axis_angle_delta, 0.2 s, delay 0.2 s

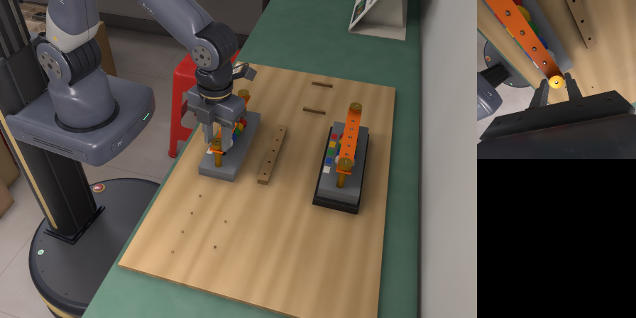R 460 -43 912, 0 0 -100, 98 -18 0, 34. Base. Camera 773 -647 1521, -29 66 -70, 92 40 0

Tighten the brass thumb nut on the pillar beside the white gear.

position: 0.1 0.0 0.0; rotation: 0.01 -0.01 1.00 16.9; gripper: 0.0
base: 0.0 0.0 0.0
